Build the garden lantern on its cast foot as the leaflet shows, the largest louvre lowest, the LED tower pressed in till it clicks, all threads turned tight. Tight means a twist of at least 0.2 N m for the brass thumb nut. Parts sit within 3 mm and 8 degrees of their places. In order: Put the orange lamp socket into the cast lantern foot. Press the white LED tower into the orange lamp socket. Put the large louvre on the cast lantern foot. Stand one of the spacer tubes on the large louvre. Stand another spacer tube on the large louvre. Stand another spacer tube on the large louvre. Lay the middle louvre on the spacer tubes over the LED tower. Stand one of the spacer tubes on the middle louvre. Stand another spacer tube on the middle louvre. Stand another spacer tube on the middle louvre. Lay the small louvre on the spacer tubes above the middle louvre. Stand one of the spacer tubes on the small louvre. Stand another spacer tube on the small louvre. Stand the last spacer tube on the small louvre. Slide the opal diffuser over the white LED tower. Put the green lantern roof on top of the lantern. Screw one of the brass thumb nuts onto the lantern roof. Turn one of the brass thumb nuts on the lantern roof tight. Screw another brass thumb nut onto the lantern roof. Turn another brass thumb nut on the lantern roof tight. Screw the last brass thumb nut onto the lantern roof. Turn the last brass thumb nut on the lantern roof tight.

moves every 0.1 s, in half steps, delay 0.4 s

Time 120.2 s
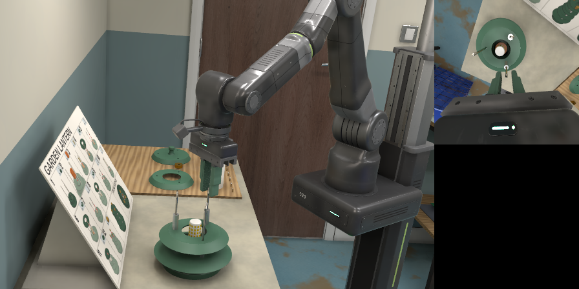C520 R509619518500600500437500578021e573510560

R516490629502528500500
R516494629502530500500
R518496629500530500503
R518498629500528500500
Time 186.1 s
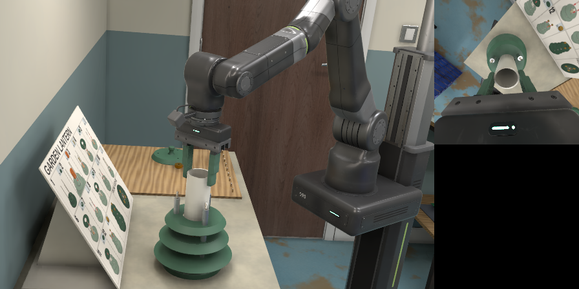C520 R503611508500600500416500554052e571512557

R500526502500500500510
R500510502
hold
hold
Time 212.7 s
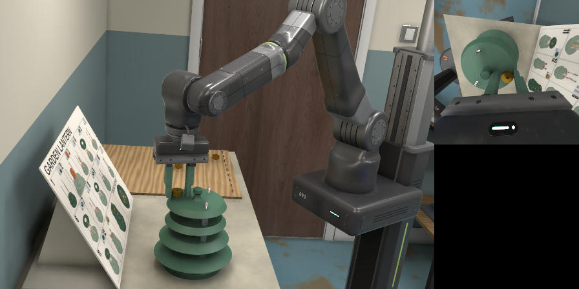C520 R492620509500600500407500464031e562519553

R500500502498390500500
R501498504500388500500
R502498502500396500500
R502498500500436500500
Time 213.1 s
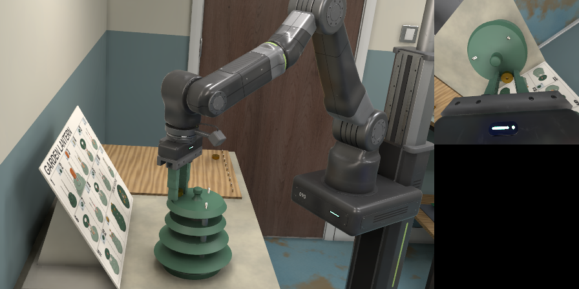C520 R492620509500600500475500403031e562519553

R500498502500476500500
hold
hold
R502498502500548500469
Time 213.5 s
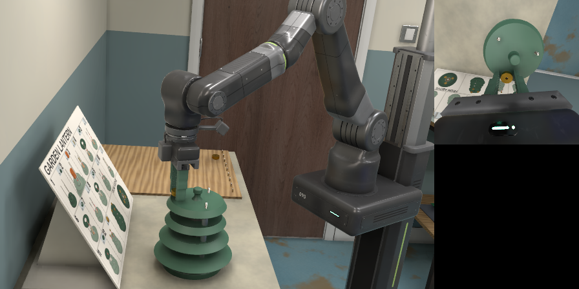C520 R492620509500600500544500410031e562519553

R502498502500594500500
R502498500500610502500
R500498500500612502500
R502500502500612500500
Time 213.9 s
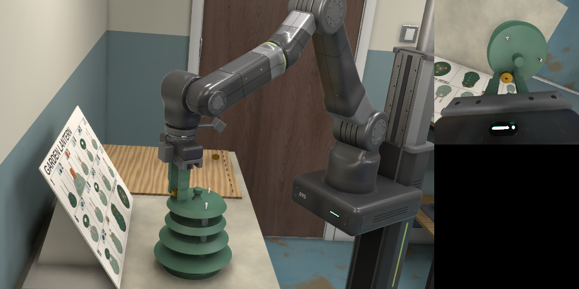C520 R492620509500600500553500415031e562519553

R502500502500610500500
R502498502500610500500
R502498502500612500500
R503498504500612500500
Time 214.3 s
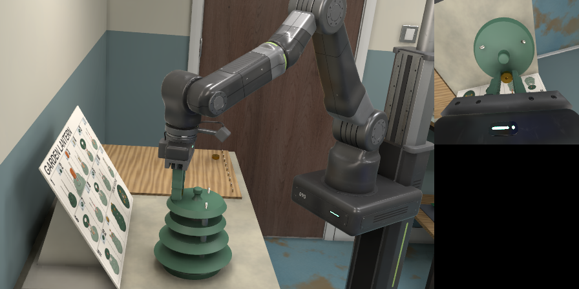C520 R492620509500600500480500402024e562519553

R503498504500612500500
R503498504500612500500
R503498504500612500500
R505498503500610500500
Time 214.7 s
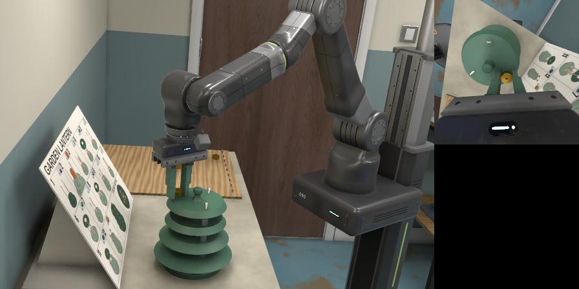C520 R492620508500600500414500449024e562519553

R505498503500610500500
R505498503500612500500
R505498503500612500500
R505498503500612500500
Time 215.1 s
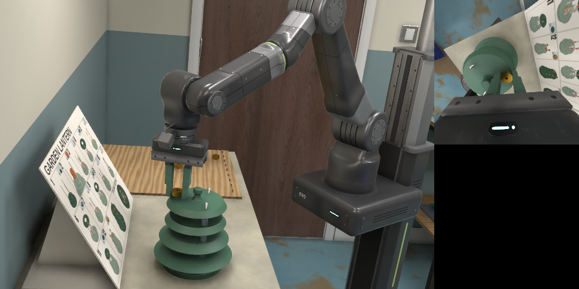C520 R492620508500600500405500530024e562519553

R507498503500612498500
R507498503500610498500
R506498501500610498500
R506498501500612498500
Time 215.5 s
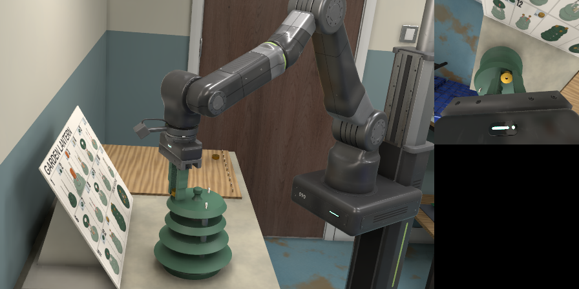C520 R492620509499600500459500591024e562519553

R506498501500612498500
R506498501500612500500
R504498501500612500500
R504498499500610500500
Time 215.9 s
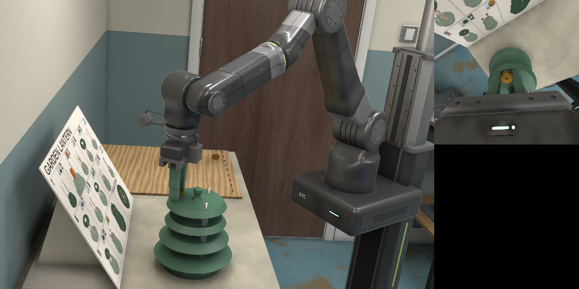C520 R492620509499600500540500592024e562519553

R504498499500610500510
R504498499498612500507
R504498499498596500500
R504498499500518500500
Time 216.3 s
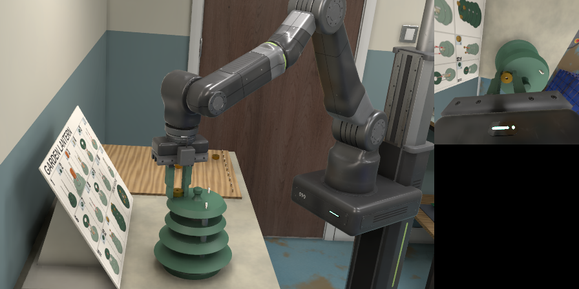C520 R492620509500600500595500531024e562519553

R502498500500436500500
R500498502500396500500
R500498502500388500500
R502498502500388500500
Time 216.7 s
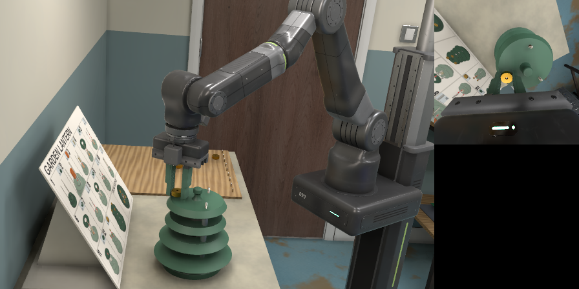C520 R492620509500600500589500454027e562519553

R502498502500388500500
R502498502500388500500
R500500502500390500500
R500500502500390500500
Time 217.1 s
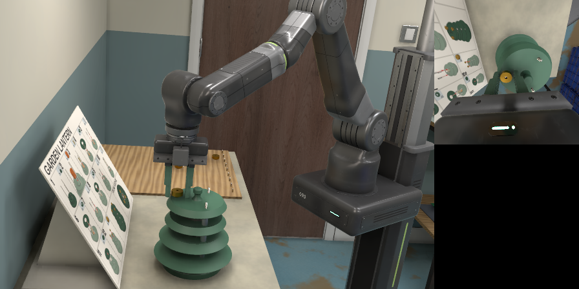C520 R492620509500600500599500516031e562519553

R502498502500388500500
R502498502500388500500
R502498502500390500500
R500498502500390500500
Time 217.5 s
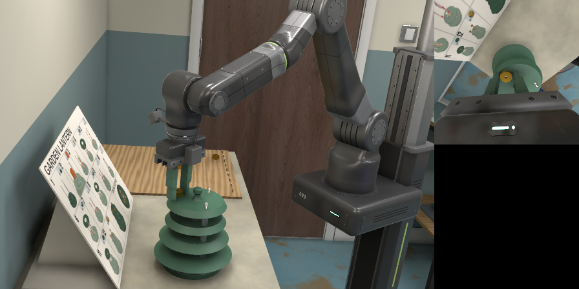C520 R492620509500600500554500584031e562519553

R500498502500388500500
R502498502500388500500
R502500502500388500500
R502498502500390500500
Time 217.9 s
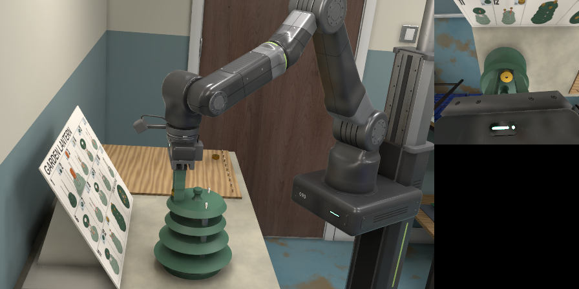C520 R492620509500600500474500597031e562519553

R500498502500390500500
R500498500500388500500
R500500500500388502500
R502498502500390502500
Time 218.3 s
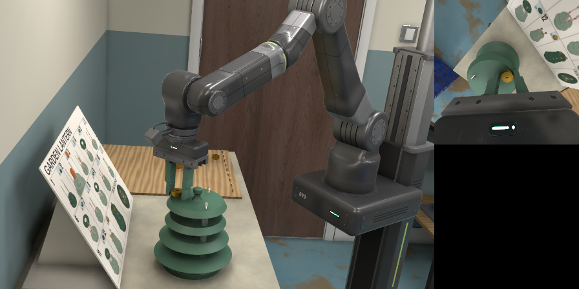C520 R492620509500600500411500545031e562519553

R502498502500390500500
R502498502500388500500
R500498502500388500500
R500498502500388500500
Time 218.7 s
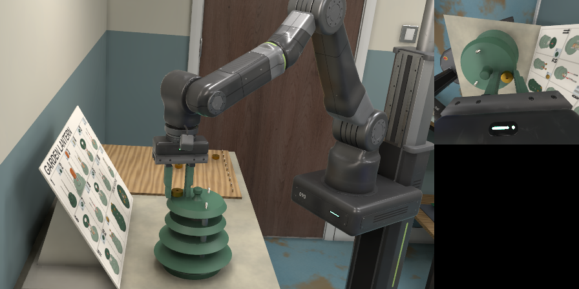C520 R492620509500600500407500464031e562519553

R500498502500390500500
R502498502500390500500
R502498502498396500469
R502500502498436500500
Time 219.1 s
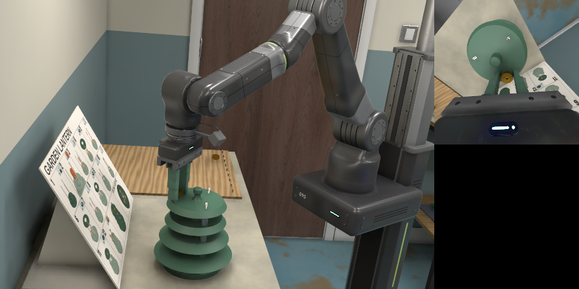C520 R492620509500600500465500406031e562519553

R500498502500480500500
hold
hold
hold
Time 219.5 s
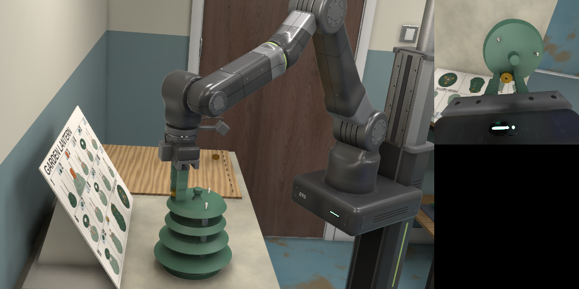C520 R492620509500600500544500410031e562519553

hold
R502498500500548500500
R502498500500594500500
R502498500500610500500
R500498502500610500500
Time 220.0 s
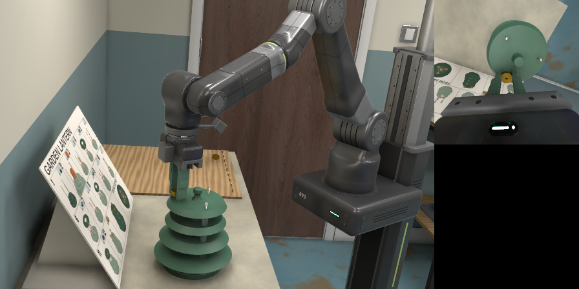C520 R492620509500600500552500414023e562519553

R500498502500610500500
R500498502500612500500
R502498502500612500500
R502498502500610500500
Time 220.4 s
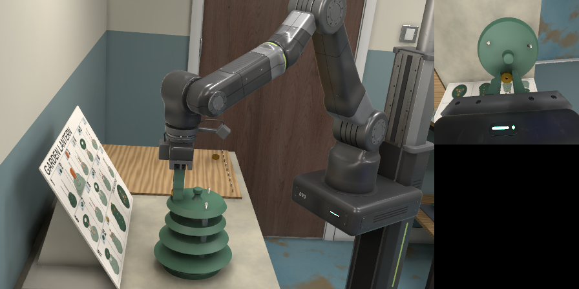C520 R492620509500600500499500400023e562519553

R503498504500610500500
R503498504500612500500
R503498504502612500500
R505498503502610500500
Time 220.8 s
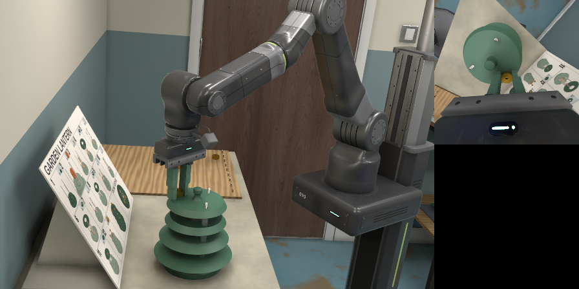C520 R492620508500600500425500434023e562519553

R505498503500610500500
R505498503500612500500
R505498503500612500500
R504498501500610498500
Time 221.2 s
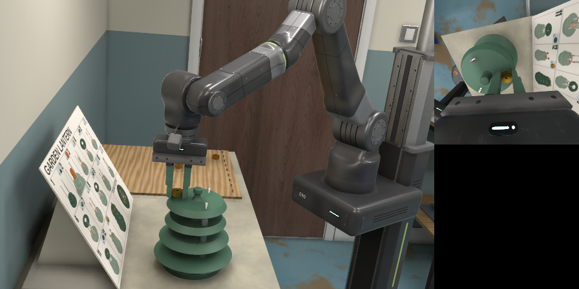C520 R492620508500600500401500511022e562519553

R504498501500610498500
R504498501500612500500
R504498501500612500500
R504498501500610500500
